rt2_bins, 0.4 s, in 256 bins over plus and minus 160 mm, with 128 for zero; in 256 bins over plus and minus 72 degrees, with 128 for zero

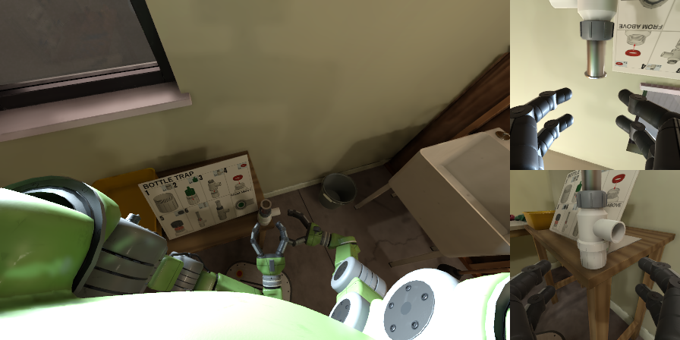R 348 -82 837, 19 97 -14, 98 -19 0, 105, tips 19 -61 146, 18 61 147, -18 61 146, -18 -61 147. L 280 1 1012, 96 23 18, -24 97 0, 55, tips 18 36 147, 18 -36 147, -18 -35 146, -18 36 146. Base. Camera 99 12 1672, 52 10 -85, 19 -98 0

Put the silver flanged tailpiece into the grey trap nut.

1 128 128 128 128 128 128 41 128 128 128 128 128 128 128 128 128 128 128 128 128 128 128 128 128 128 143 128 128 128 128 128 128 128 128 128 128 128 128 128 128 128
